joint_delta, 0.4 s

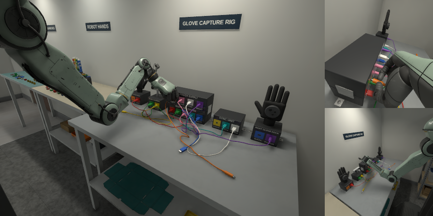R joints -7 30 94 -42 -105 90, 715 -60 110, 38 -2 -92, -5 -100 0, 0, tips 21 42 129, 25 66 131, 8 54 76, -13 52 67. Torso joints 554. Base. Camera -71 -559 467, 74 53 -40, 59 -81 1

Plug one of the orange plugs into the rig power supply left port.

R496530448490495537500t505526484i506476482m500500500r500500500 B500500500
